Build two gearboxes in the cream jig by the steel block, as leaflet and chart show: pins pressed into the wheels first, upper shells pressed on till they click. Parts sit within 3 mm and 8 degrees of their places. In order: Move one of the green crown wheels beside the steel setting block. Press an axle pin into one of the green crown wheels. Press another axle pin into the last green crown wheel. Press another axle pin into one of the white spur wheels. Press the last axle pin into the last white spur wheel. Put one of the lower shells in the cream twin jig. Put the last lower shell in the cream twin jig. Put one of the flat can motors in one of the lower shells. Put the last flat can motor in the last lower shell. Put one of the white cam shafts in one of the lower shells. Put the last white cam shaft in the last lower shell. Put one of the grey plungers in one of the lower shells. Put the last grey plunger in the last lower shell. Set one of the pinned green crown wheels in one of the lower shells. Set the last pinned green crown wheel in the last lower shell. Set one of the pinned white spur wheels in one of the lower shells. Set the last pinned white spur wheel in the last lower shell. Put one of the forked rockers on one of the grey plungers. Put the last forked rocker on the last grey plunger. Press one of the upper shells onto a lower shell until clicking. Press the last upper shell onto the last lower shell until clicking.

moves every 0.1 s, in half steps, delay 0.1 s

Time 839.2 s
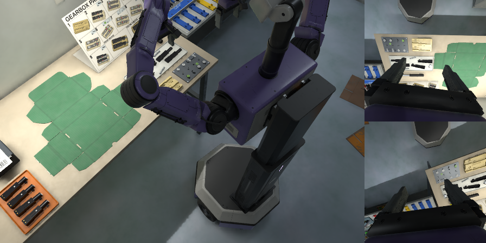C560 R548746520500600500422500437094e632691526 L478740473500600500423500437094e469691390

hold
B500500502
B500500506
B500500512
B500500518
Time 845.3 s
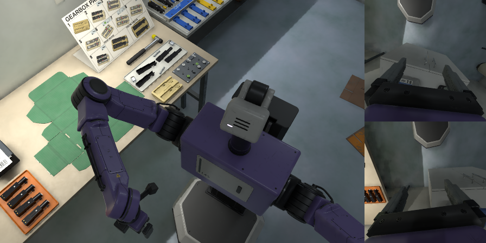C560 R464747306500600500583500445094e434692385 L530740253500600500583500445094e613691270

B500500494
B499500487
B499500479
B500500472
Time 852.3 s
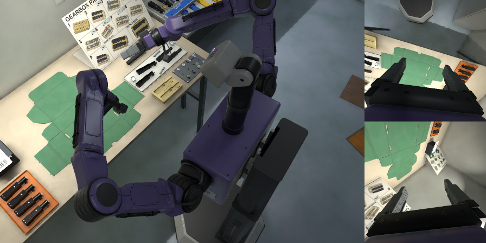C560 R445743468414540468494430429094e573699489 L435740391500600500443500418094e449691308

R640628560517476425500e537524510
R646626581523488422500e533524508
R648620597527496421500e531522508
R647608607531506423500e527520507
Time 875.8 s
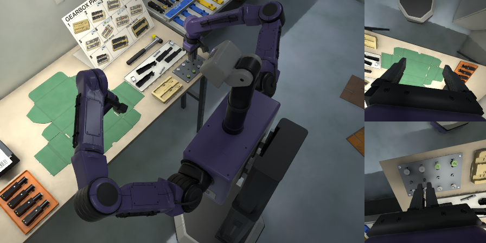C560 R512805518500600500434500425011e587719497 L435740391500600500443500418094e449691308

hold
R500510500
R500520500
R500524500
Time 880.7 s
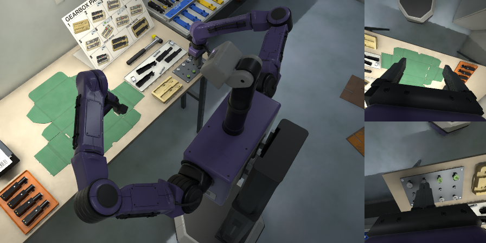C560 R518808513499600500434500425001e595724496 L435740390500600500443500418094e449691308

hold
hold
R502510500
R500500500
hold
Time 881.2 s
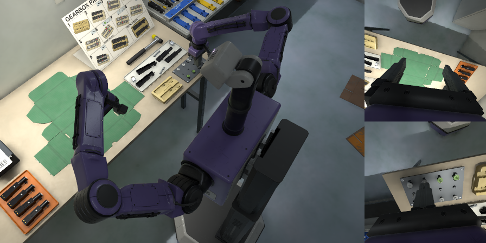C560 R518808513500600500434500425001e595724496 L435740390500600500443500418094e449691308

R500498500500500500510
hold
hold
hold
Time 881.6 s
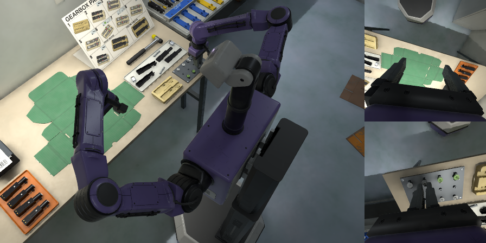C560 R518808513500600500434500425011e595723496 L435740391500600500443500418094e449691308

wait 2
R500492500
R500482504
R501474528e500500500
R502472555e494496501
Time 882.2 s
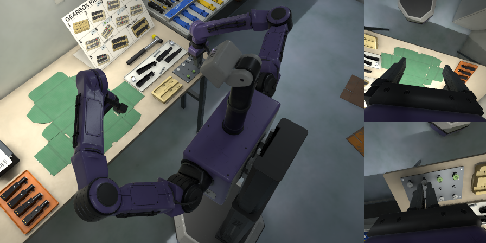C560 R518807513500600500434500425011e595723495 L435740391500600500443500418094e449691308

R502486573e483492504
R502502575e475492507
R502508555
R500508532
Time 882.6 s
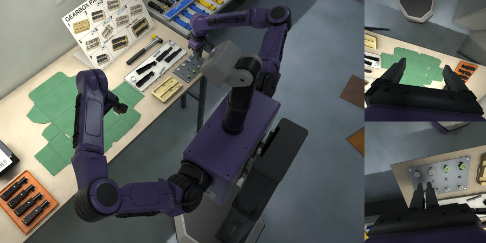C560 R518804522500600500434500425011e594722496 L435740391500600500443500418094e449691308

hold
hold
hold
hold
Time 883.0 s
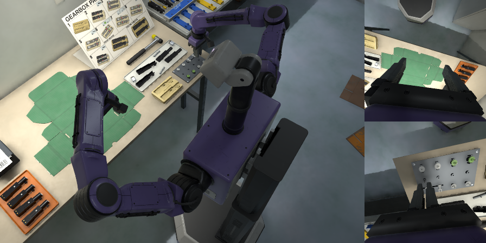C560 R518805526500600500434500425011e592722496 L435740391500600500443500418094e449691308

R500510500
R500520500
R502522500
R500518500
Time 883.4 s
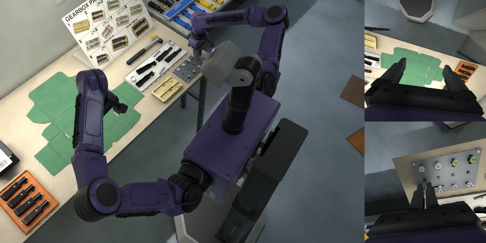C560 R518807526500600500434500425011e592722497 L435740391500600500443500418094e449691308

R500514500
R500510500
hold
hold
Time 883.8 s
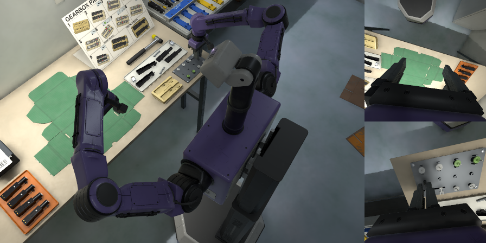C560 R518809526500600500434500425011e591722497 L435740391500600500443500418094e449691308

hold
R500500500500498500489
hold
hold
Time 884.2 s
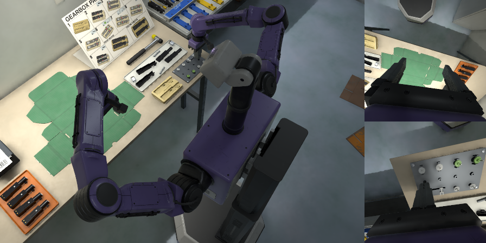C560 R518809526500600500434500425001e591723497 L435740391500600500443500418094e449691308

hold
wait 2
R500492500
R502482498
R513470489
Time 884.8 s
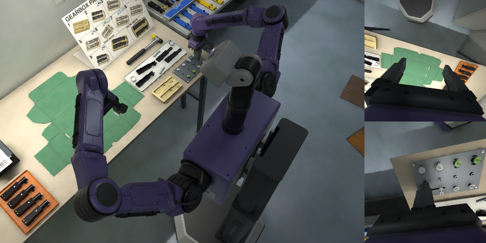C560 R518809526500600500434500425001e591723497 L435740391500600500443500418094e449691308

R527462477
R536466468e566548483
R536476466e564566483
R525492475e544560489
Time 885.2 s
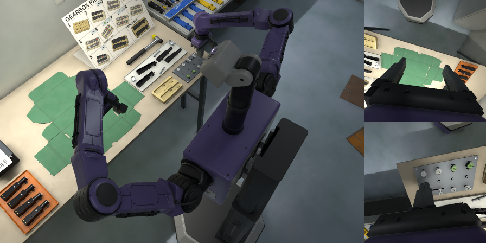C560 R522803523499600500434500425001e597725495 L435740391500600500443500418094e449691308

R514502485e523544495
hold
hold
R502502498
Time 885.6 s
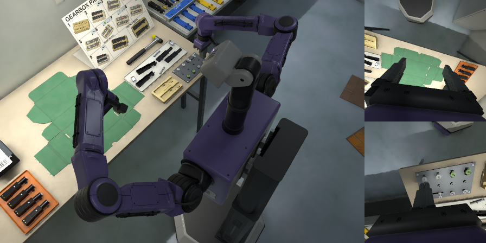C560 R525803520500600500434500425001e603733494 L435740391500600500443500418094e449691308

hold
hold
hold
R500504500
R500508498
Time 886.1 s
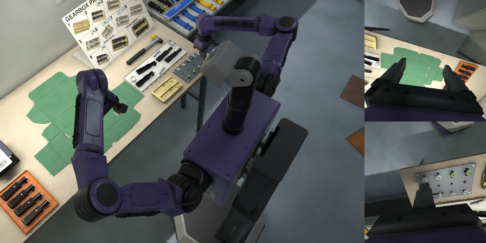C560 R525803520500600500434500425001e603734494 L435740391500600500443500418094e449691308

R500512498
R500512498
R500510500
R500510500
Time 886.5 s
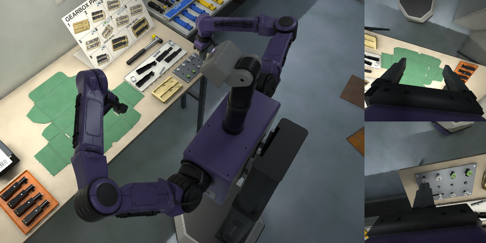C560 R525805520500600500434500425001e603734494 L435740391500600500443500418094e449691308

hold
hold
hold
hold
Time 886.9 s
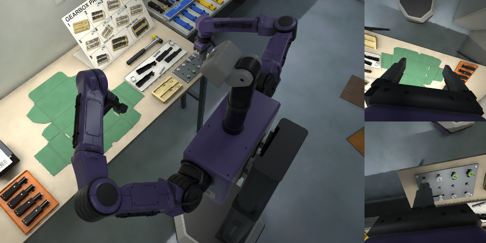C560 R525806520500600500434500425001e603733494 L435740391500600500443500418094e449691308

R500504500
R500508500
R502514500
R502516500
R502520500
